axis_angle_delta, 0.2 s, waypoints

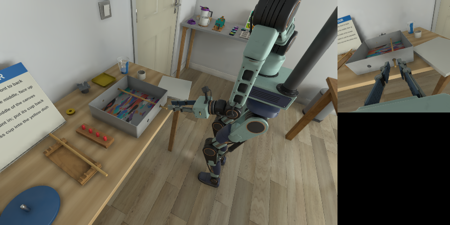R 360 320 83, 92 0 -38, 0 -100 0, 28. Base. Camera 157 910 641, 25 -67 -70, -89 -44 9

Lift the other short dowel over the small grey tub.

position: -0.1 0.0 1.2; rotation: -0.26 -0.68 -0.69 0.3
base: 0.0 0.0 0.0
